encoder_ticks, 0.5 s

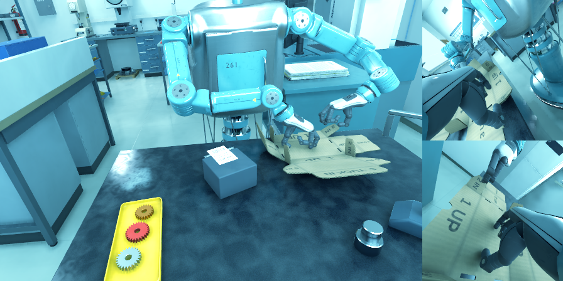R joints 63 6 -82 91 45 -56 14, 417 131 6, 0 1 -100, 36 93 1, 37, tips 15 11 112, 15 82 114, 6 43 75. L joints 13 65 -19 106 112 -71 -84, 353 283 36, -1 -23 -97, 8 97 -23, 27, tips 17 -18 106, 16 -75 108, 7 -44 74. Torso joints 246. Base. Camera 1129 -250 477, -87 9 -48, 15 99 -8
2767,2120,1111,3080,2556,1410,2209,37,15,11,112,15,82,114,6,43,75,2197,2790,1829,3253,3326,1238,1089,27,17,-18,106,16,-75,108,7,-44,74,246,0,0,2048

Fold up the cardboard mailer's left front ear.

2762,2121,1103,3064,2559,1410,2200,33,14,12,112,16,76,115,6,43,75,2200,2794,1831,3243,3322,1226,1080,24,17,-19,105,17,-75,107,7,-43,74,245,0,0,2048
